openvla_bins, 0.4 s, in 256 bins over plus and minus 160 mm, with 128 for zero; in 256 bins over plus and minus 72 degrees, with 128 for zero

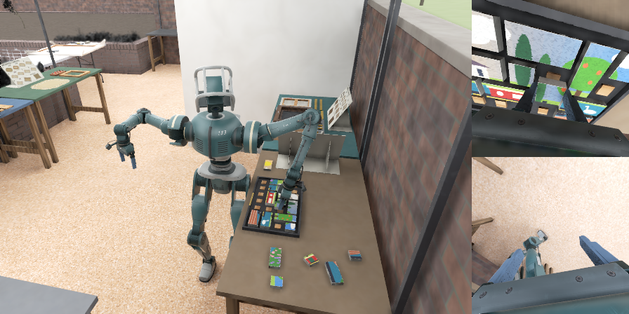R -609 34 1828, 2 86 51, -73 -33 59, 110. L 245 258 1755, -24 82 53, -22 48 -85, 49. Base. Camera 1983, -1 -86 -50

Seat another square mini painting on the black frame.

128 128 128 128 128 128 255 134 136 130 128 128 128 95 128 128 128
